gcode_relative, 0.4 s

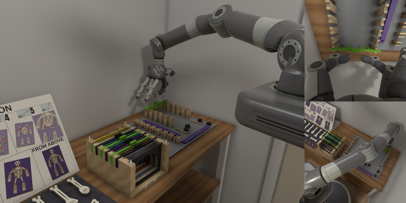R 786 -134 123, -1 1 -100, -16 99 1, 31, tips 0 -28 158, 30 125 157, 0 26 160, -30 125 156. Base. Camera -159 740 559, 70 -62 -35, -65 -76 4

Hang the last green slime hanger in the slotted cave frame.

G91 G1 X-0.1 Y-0.9 Z-18.7 A-0.1 B-0.2 C0.0 S30.5
